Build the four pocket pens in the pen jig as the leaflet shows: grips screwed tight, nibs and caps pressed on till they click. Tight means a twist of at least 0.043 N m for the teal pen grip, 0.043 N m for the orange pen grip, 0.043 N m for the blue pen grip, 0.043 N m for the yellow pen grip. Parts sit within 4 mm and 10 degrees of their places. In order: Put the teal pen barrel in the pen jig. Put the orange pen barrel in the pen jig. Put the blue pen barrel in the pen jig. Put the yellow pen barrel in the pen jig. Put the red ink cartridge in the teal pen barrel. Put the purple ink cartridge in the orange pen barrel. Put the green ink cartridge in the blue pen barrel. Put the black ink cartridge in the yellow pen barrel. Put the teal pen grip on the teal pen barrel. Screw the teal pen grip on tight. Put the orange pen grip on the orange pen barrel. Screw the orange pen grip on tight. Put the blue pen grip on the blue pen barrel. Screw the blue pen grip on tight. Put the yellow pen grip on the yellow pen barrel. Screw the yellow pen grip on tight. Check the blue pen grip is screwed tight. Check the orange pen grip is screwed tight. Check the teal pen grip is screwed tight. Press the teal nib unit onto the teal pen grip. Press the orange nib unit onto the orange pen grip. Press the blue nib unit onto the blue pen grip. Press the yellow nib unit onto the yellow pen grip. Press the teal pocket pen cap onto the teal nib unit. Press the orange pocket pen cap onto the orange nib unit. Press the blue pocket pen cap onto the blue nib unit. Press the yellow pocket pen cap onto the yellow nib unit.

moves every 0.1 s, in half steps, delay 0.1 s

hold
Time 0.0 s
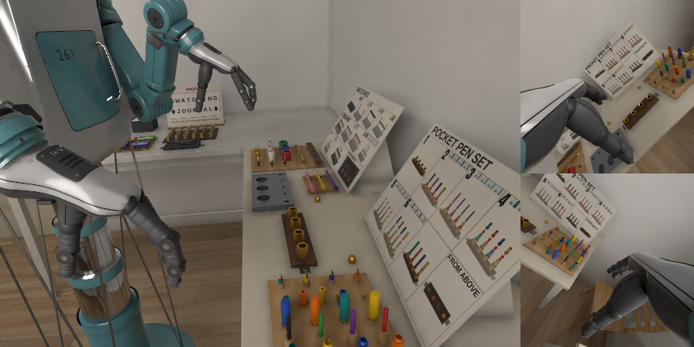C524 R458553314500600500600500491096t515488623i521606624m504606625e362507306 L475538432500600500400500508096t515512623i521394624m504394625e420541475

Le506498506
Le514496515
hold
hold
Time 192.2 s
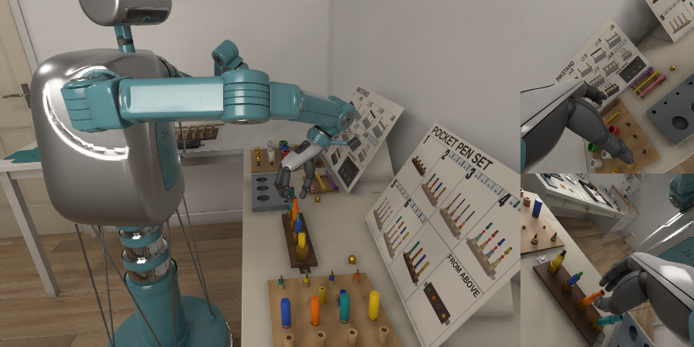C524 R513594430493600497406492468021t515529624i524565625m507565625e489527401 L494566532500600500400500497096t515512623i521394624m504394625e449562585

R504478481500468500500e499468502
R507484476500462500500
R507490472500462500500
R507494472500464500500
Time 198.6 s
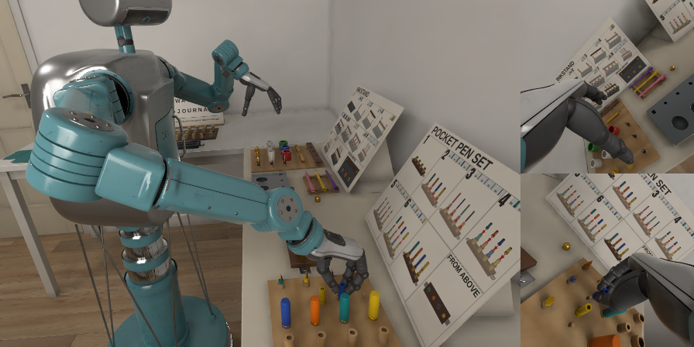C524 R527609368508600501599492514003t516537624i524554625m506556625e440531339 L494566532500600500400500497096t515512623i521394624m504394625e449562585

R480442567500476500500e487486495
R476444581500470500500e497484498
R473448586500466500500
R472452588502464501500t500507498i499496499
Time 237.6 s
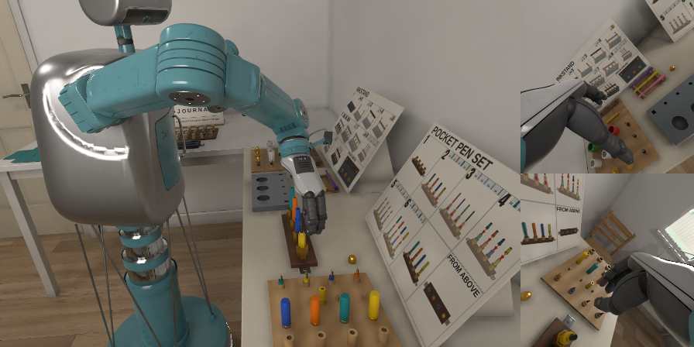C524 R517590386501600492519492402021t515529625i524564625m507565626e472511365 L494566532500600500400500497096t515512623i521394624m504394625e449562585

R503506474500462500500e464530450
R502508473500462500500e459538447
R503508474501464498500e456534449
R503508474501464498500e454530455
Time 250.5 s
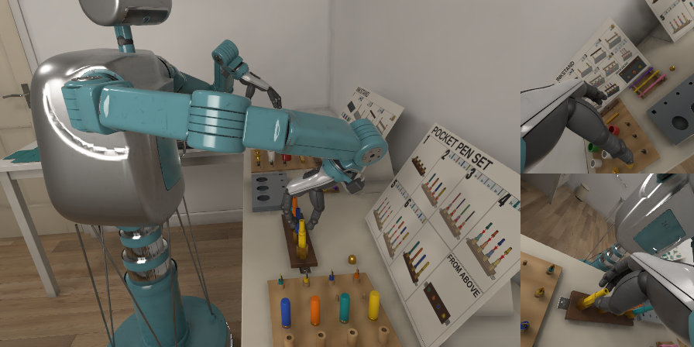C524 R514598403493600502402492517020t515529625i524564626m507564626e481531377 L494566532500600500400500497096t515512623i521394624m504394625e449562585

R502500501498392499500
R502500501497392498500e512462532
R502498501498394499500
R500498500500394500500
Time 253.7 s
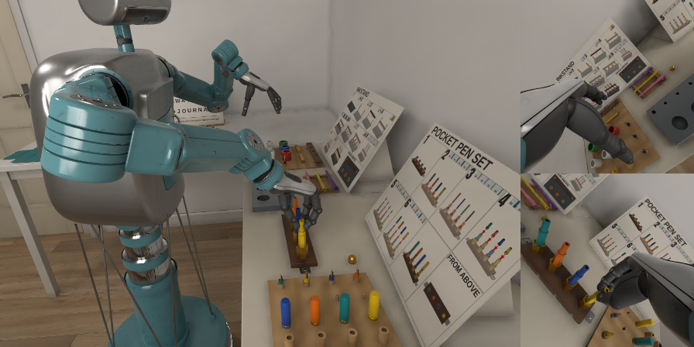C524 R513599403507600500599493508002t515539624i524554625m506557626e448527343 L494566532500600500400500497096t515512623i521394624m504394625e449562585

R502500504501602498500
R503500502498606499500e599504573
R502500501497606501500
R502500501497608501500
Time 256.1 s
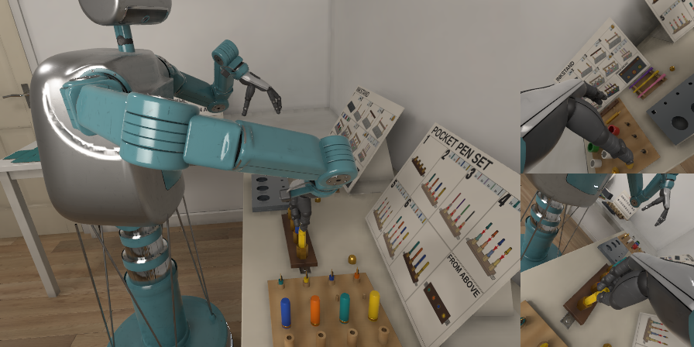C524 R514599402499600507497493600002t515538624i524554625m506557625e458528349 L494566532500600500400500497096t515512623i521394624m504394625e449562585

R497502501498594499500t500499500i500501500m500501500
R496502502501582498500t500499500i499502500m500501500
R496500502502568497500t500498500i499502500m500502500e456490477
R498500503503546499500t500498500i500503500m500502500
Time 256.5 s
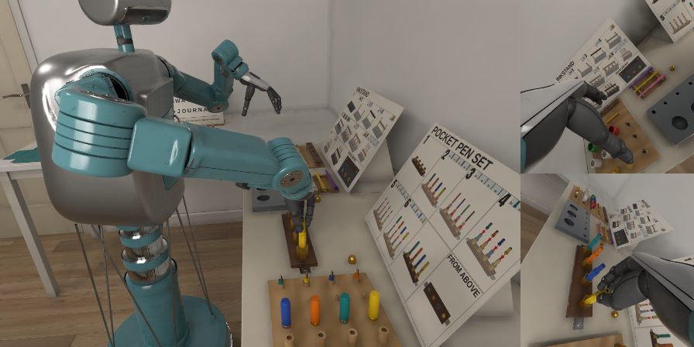C524 R514599402504600505556493582006t514536625i523556625m506559625e446525342 L494566532500600500400500497096t515512623i521394624m504394625e449562585

R498500503503522499500t501494500i500506500m500506500
R500500500500492500500t501494500i500508500m500506500
R501500498499462502500i500505501m500503500
R501500498499438502500
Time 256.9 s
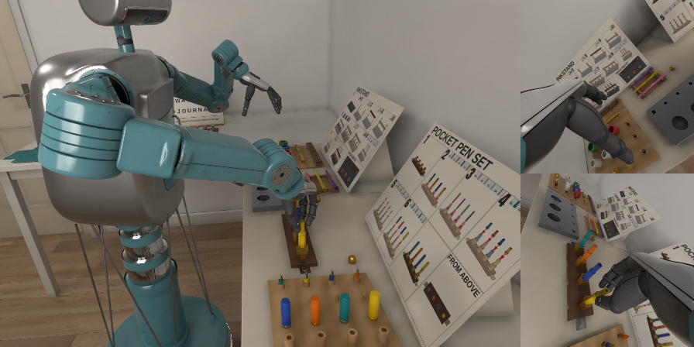C524 R514599402503600506553493584019t515530625i523563625m506565625e446525342 L494566532500600500400500497096t515512623i521394624m504394625e449562585

R503500499500420500500
R503500502503410499500
R503500502503402499500
R502500501500396500500
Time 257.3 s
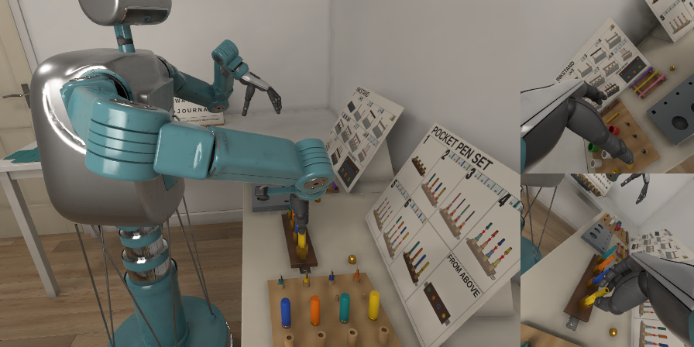C524 R514599402499600508491492599019t515530624i523563626m506564625e459530349 L494566532500600500400500497096t515512623i521394624m504394625e449562585

R502500501500392500500
R503500502500392500500
R503502502498394499500
R502502501496394500500
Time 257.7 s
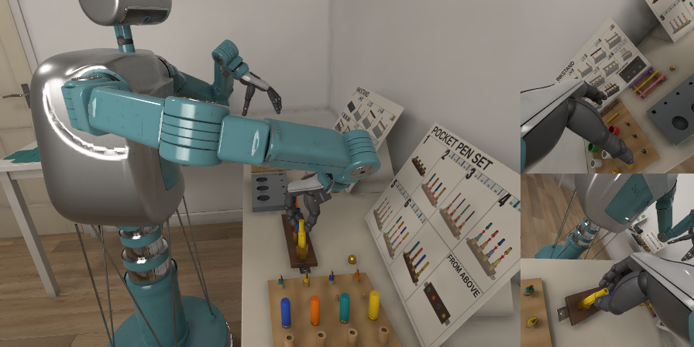C524 R514599403494600507423491563019t515530625i523563626m506564625e475532367 L494566532500600500400500497096t515512623i521394624m504394625e449562585

R503500499496392500500
R503500499498392499500
R502500501498392499500e525480556
R503500502497392498500e518464545
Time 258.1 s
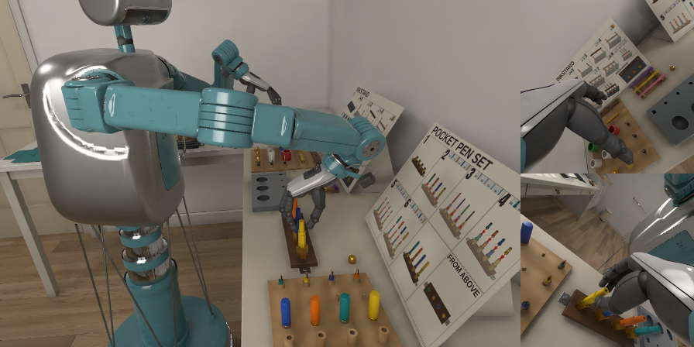C524 R514599403491600501401491488019t515530625i523563626m506564625e483531381 L494566532500600500400500497096t515512623i521394624m504394625e449562585

R502498501497394498500
R500500500498394499500e503462511
R500500500501394498500
R497500501500394500500
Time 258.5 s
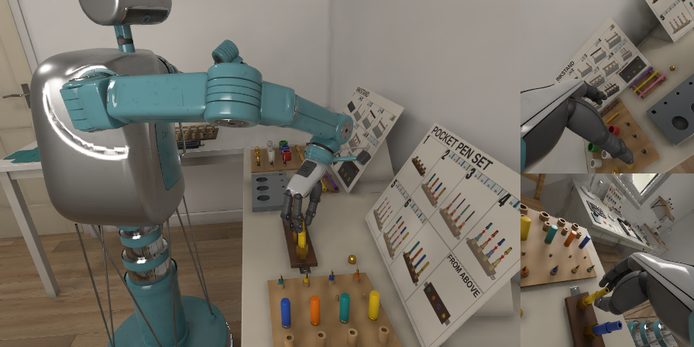C524 R514599403495600494440492421019t515530625i523563626m506564625e484523384 L494566532500600500400500497096t515512623i521394624m504394625e449562585

R497500501500396500500
R497500501500396500500
R497500501500394500500
R497500501502394501500
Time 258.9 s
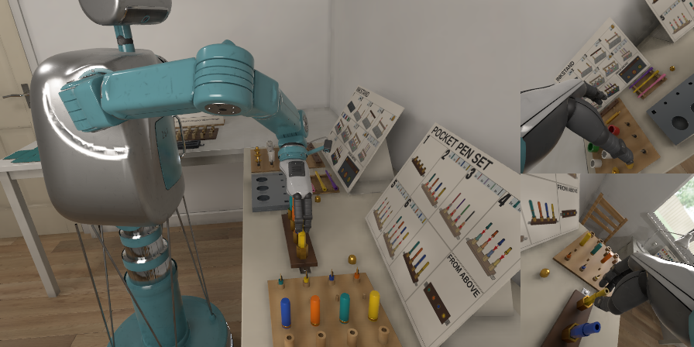C524 R514599403501600492515492402019t515530625i523563626m506564625e481517378 L494566532500600500400500497096t515512623i521394624m504394625e449562585

R497500501502396501500e456504419
R496500500503396499500e440532401
R497500498503396499500e424534396
R499500497501394498500e406532395
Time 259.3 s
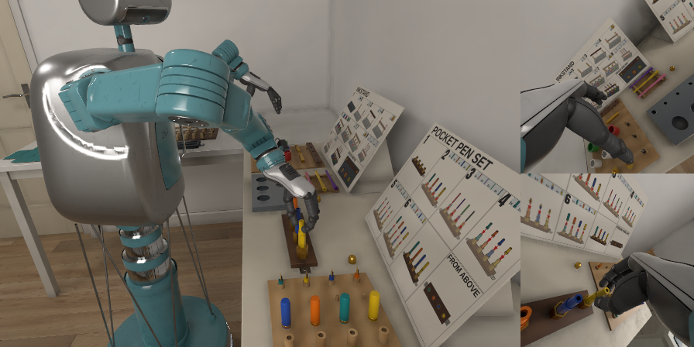C524 R513599403505600495581493442019t515530625i523563626m506564625e469520359 L494566532500600500400500497096t515512623i521394624m504394625e449562585

R499500497501394498500e392542403
R499500497503396499500t500504500i501495500m500497500e388540417
R500500493503404499500t500506500i501494500m500495500
R501500494502412501500i500493500m500495500
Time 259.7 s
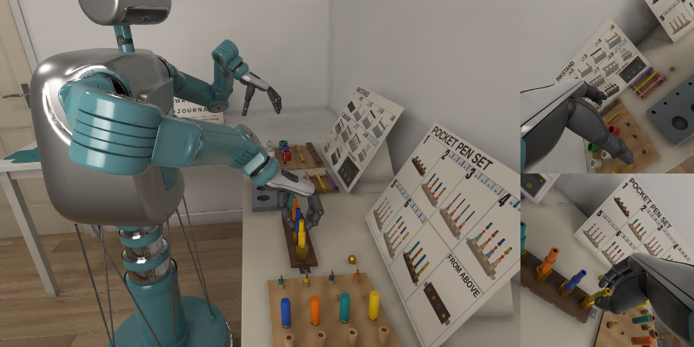C524 R513599403507600500599493515013t515533625i524560626m506562625e447526342 L494566532500600500400500497096t515512623i521394624m504394625e449562585

R503500495502424501500t500505500i500493499m500495500
R505500496503438499500t500505500i500493499m500495500
R505498496503452499500t500503500m500497500
R504498498501474498500t500504498i499499499m500499498e505484503
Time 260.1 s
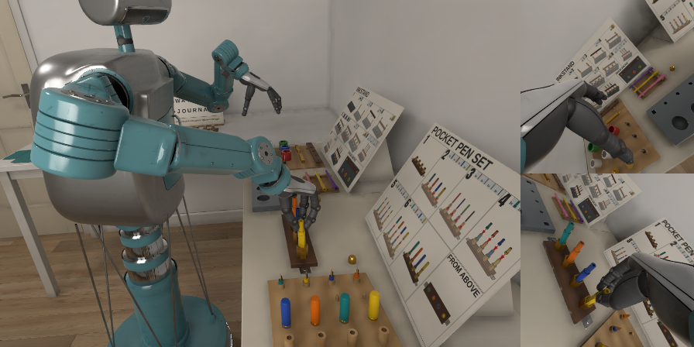C524 R513599403505600504580493559004t515536625i525553626m506558626e443524341 L494566532500600500400500497096t515512623i521394624m504394625e449562585

Rt501508497i499498499m500497498
Rt501511495i498497498m500495497
Rt500510497
Ri499495498m500494497
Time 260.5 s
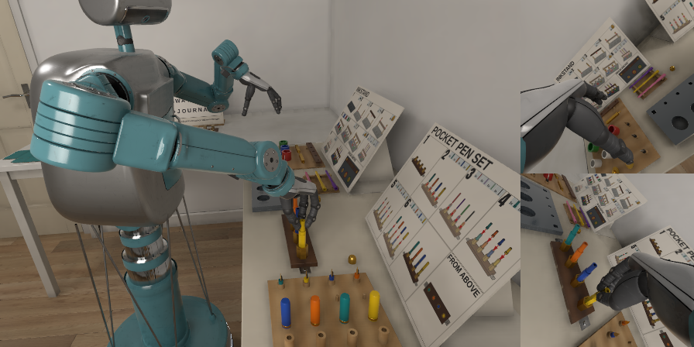C524 R513599403506600505578492562002t516538624i523553625m506558625e444522341 L494566532500600500400500497096t515512623i521394624m504394625e449562585

hold
R500500500500506500500t500511496m500493497
R497502501499526502500
R497502501499548502500
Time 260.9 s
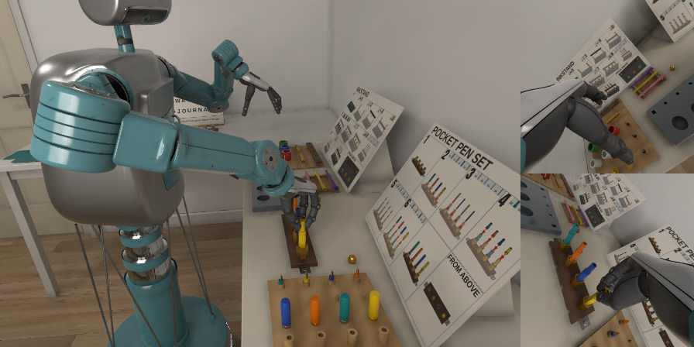C524 R513599403506600504583493555001t516539624i524552625m507558625e444523341 L494566532500600500400500497096t515512623i521394624m504394625e449562585

R499500502500564500500
R502500501501576498500
R503500502501586498500
R502500504500596500500
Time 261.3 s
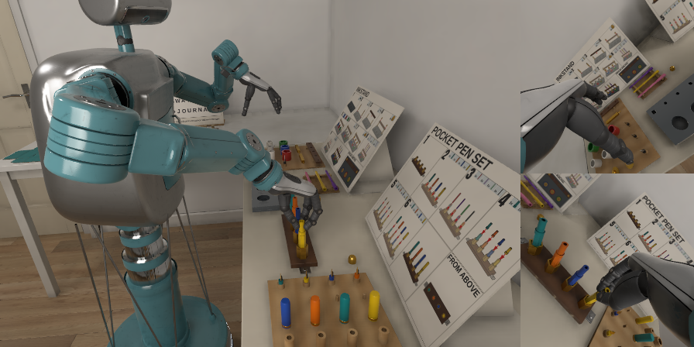C524 R513599403507600500600493504001t516539624i524552624m507558625e449527343 L494566532500600500400500497096t515512623i521394624m504394625e449562585

R502500504498604499500
R502500501498608499500e598506577
R502500501497608501500
R502500501497606501500e577510586
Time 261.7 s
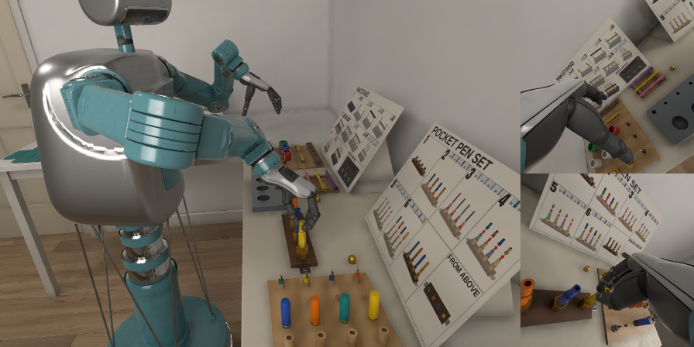C524 R514599403506600495573492432001t516539624i524551624m507558625e468529358 L494566532500600500400500497096t515512623i521394624m504394625e449562585

R501502503499606502500e568492590
R502502501499608502500e559466589
R503500499498608503500e545458582
R503498499499606502500e534468573
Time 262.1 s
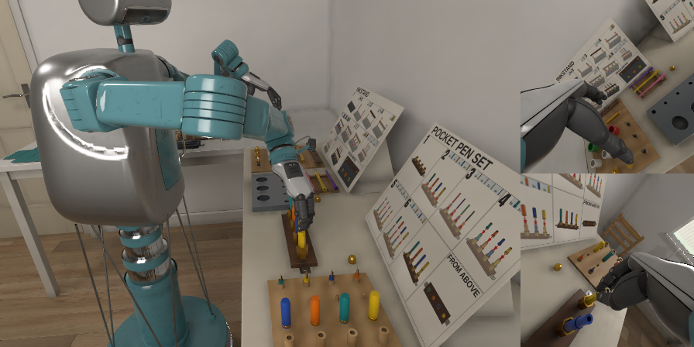C524 R514599403500600492502492400001t516539624i524551624m507558625e481524376 L494566532500600500400500497096t515512623i521394624m504394625e449562585

R503498499500606500500
R501500498500606500500t499511496i499498499m499492496e516510537
R501500498499606502500e511508529
R501500498498606499500
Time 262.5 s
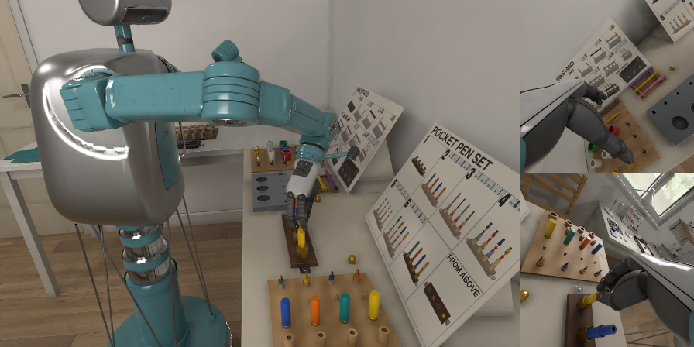C524 R514599403494600494430492429001t515539624i524552624m506558625e485524385 L494566532500600500400500497096t515512623i521394624m504394625e449562585

R501500498500606500500
R500500496500604500500
R500500496500604500500
R499500497500606500500
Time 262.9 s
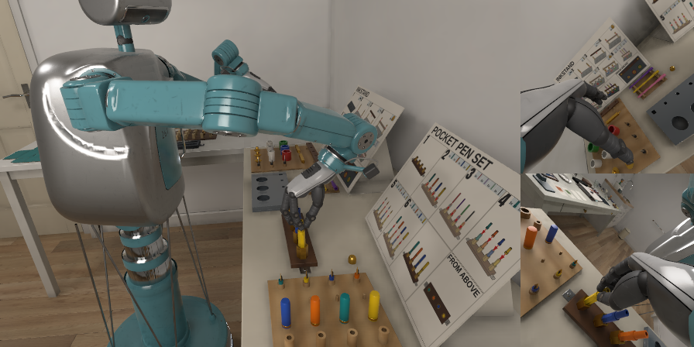C524 R514599403492600500400492501001t515539624i524552624m506558625e483530381 L494566532500600500400500497096t515512623i521394624m504394625e449562585

R499502497500606500500
R498500496500606500500
R497500498500606500500
R497500498500604500500
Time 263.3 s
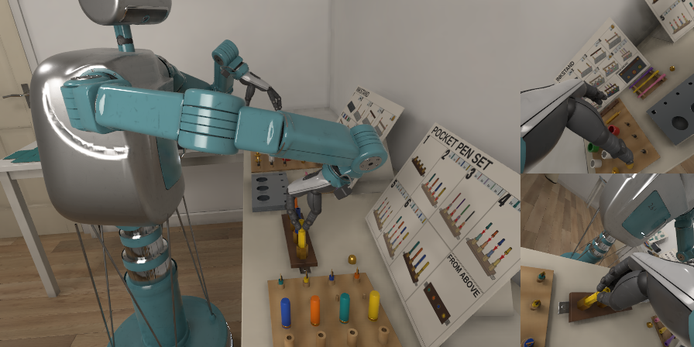C524 R514599402494600505432492572001t515539624i524552624m506558625e474531365 L494566532500600500400500497096t515512623i521394624m504394625e449562585

R498500499500604500500
R497500501501606498500
R496500500501604498500t500506498i499498500m500495498e412480429
R496500500498598499500t500501500i500499500m500499500
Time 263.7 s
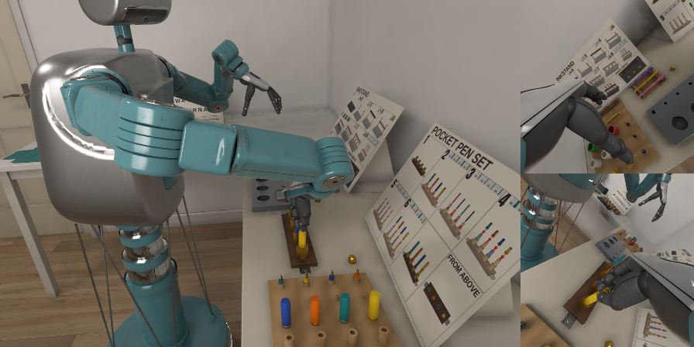C524 R514599402499600507503493600001t515539624i524552625m506558625e456528348 L494566532500600500400500497096t515512623i521394624m504394625e449562585

R497500501498592499500t500499500i500501500m500501500
R496500502501578498500t500499500i500502500m500501500
R498500503503562499500t500498500i500503500m500502500
R501500503503538499500t500498500i500504500m500502500
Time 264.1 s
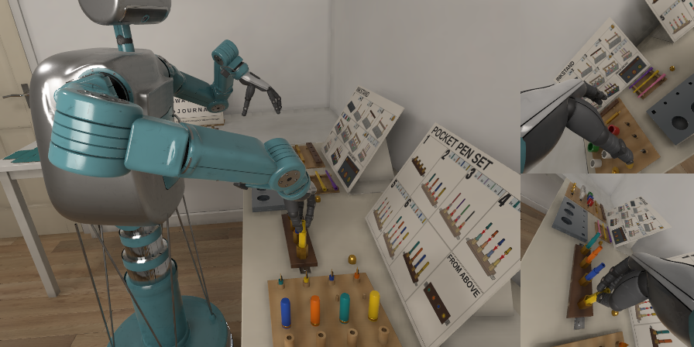C524 R514599402504600506558493581006t514536624i524553625m506560626e446524342 L494566532500600500400500497096t515512623i521394624m504394625e449562585

Rt501492500i501512500m500507499
R498502499500484500500i500511500
R499502497500458500500i500508501m500503500
R501502498499436502500
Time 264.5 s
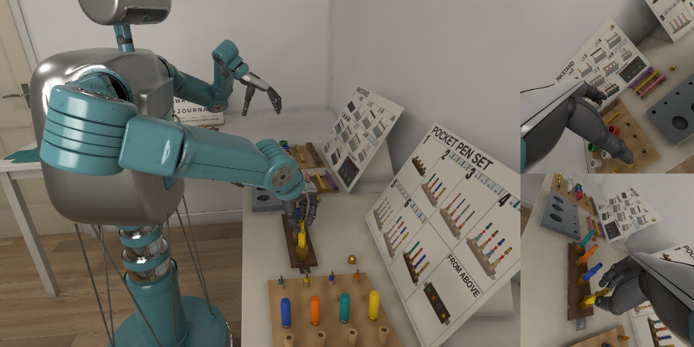C524 R513599402504600506551493586022t515529624i524565625m506567625e446525342 L494566532500600500400500497096t515512623i521394624m504394625e449562585

R502502501500418500500t500499500
R503502502503408499500
R503504502502400501500
R503504502500394500500
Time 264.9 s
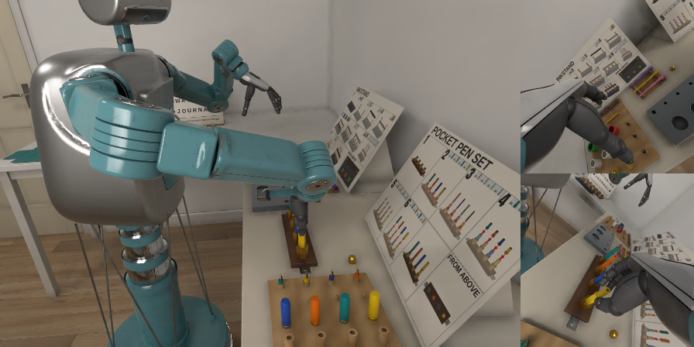C524 R514600402498600508487492599022t515528624i524566626m506566625e460530350 L494566532500600500400500497096t515512623i521394624m504394625e449562585

R503504502500392500500
R504504500498394499500
R503504499498394499500
R502502501498394499500
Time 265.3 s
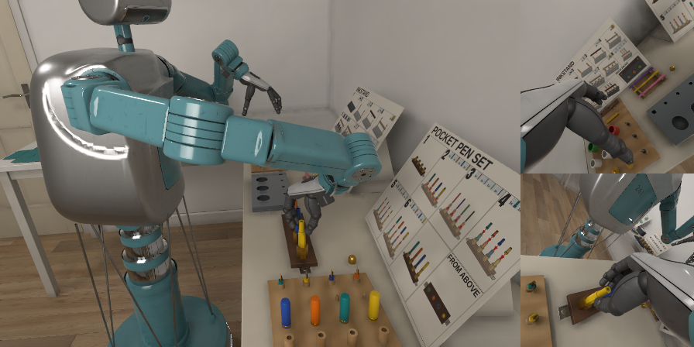C524 R514600403494600506420491560022t515528624i524566626m506566625e476533368 L494566532500600500400500497096t515512623i521394624m504394625e449562585

R502504501496392500500
R502504501497392498500e536488569
R502504501497392498500
R502502501497392498500
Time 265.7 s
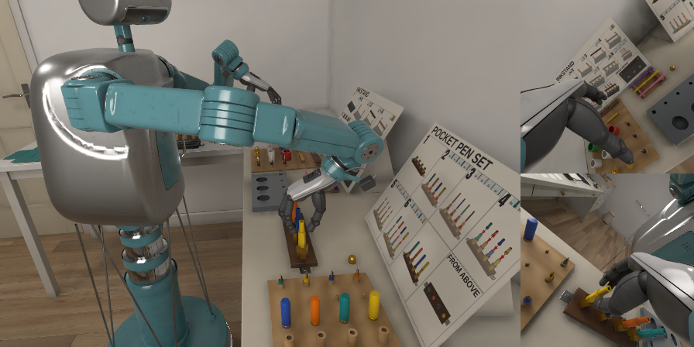C524 R514601403492600500402492484022t515528624i524566626m506566625e484531382 L494566532500600500400500497096t515512623i521394624m504394625e449562585

R502502501498394499500
R502502501498394499500
R499504502500394500500
R497504501500394500500e494462487
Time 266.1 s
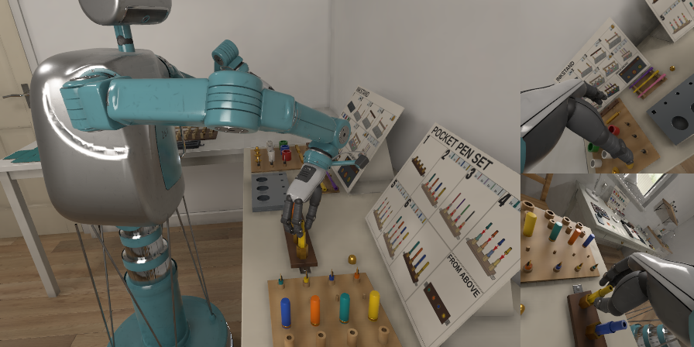C524 R514602403495600494443492418022t515528624i524566626m506566625e484526384 L494566532500600500400500497096t515512623i521394624m504394625e449562585

R497502501500396500500
R497502501500396500500
R497504501502396501500e476480449
R497504501502394501500
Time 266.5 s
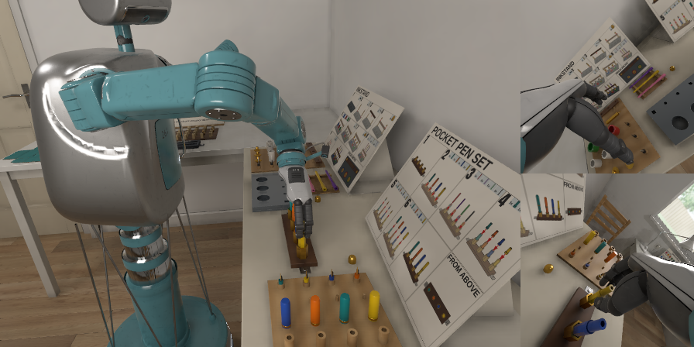C524 R514603403501600492519492402022t515528624i524566626m506566625e481520377 L494566532500600500400500497096t515512623i521394624m504394625e449562585

R497504498503394499500e455502421
R497502501503394499500e439522402
R498502499503396499500e420534394
R498504499501396498500e402542393
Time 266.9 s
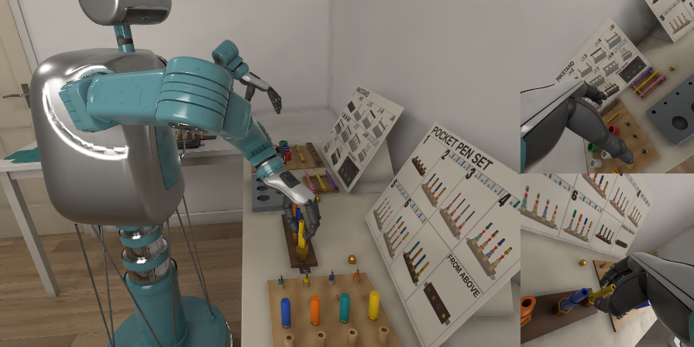C524 R514603404505600496583494445022t515528624i524566626m506566625e469523358 L494566532500600500400500497096t515512623i521394624m504394625e449562585

R499504497501394498500e391542405
R500502493501398498500t500503500i500495500m500496500e393528422
R500500493503406499500t500504500i500494500m500495500e414514448
R501502494502414501500i500494500m500495500
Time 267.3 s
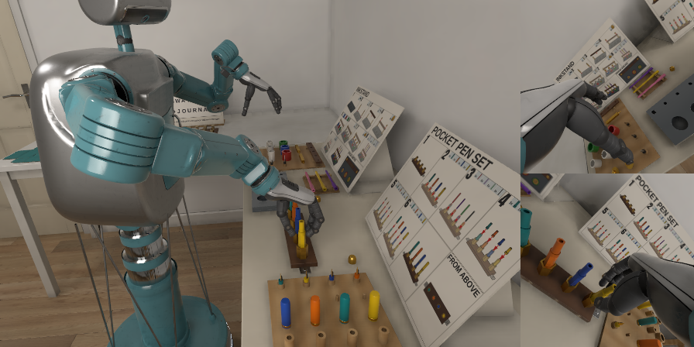C524 R513604403506600500598494518017t515531624i524562626m506563625e448529343 L494566532500600500400500497096t515512623i521394624m504394625e449562585

R503500495503426499500t500503501i500494500m500495500e468492484
R502498497503438499500t500503501i500494500m501500500
R504498498503456499500t500504500i500494500m500501500
Rt500506499i499499499
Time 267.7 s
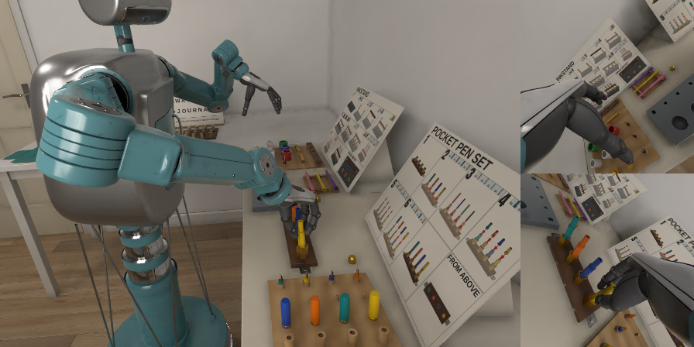C524 R513604403506600505580493560010t515534625i524556626m507561626e445526341 L494566532500600500400500497096t515512623i521394624m504394625e449562585

R503500499500494500500i499497499m500496499
Rt500508497i499495498m500494498
Rt501509497i499494498m500493498
hold
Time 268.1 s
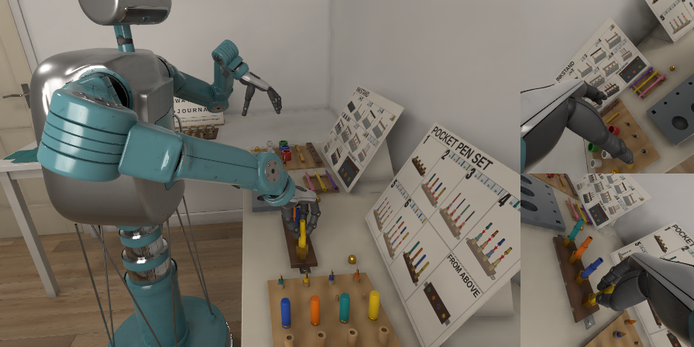C524 R513604403506600505578493562007t515535624i524554625m506560626e445525341 L494566532500600500400500497096t515512623i521394624m504394625e449562585

R498500499500514500500t501511496m500494497e494516499
R497502501499536502500t500512496i499495498
R497502501499554502500
R502500501498570499500t500512496m499493497
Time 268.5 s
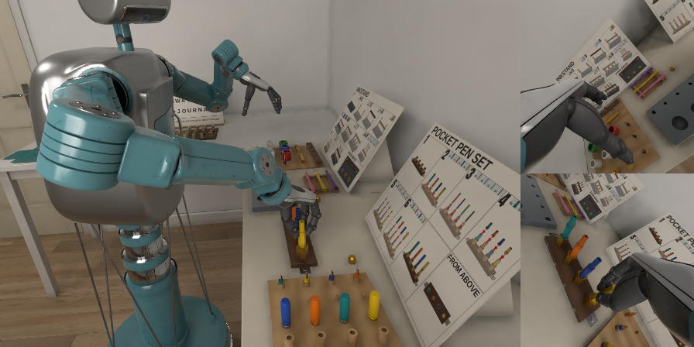C524 R513604403505600503590494543005t515536624i524553625m507561625e444529341 L494566532500600500400500497096t515512623i521394624m504394625e448562585

R502500501499584497500t501514495i498495498m499491496
R503498502499594497500t502515495m499490496
R503498502500604500500e585516553
R502500501500608500500i499494498
